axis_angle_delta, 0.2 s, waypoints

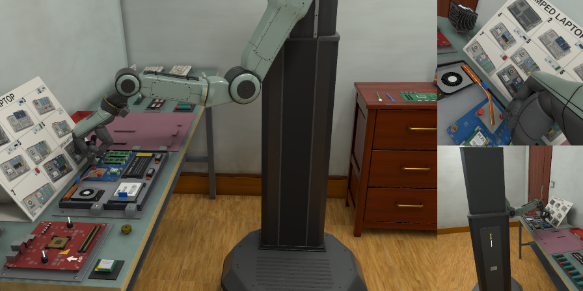R 318 -625 46, 2 -2 -100, 27 -96 3, 0, tips 27 52 97, 24 52 147, 8 53 90, -14 49 80. Base. Camera 1442 -106 618, -90 -11 -41, -11 99 -4

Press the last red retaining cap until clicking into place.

position: -0.1 0.5 -3.0; rotation: 0.68 0.74 0.01 1.7; thumb: 0.0 0.1 0.0; index: -0.2 0.9 0.3; middle: 0.0 0.0 0.0; ring: 0.0 0.0 0.1
base: 0.0 0.0 0.0
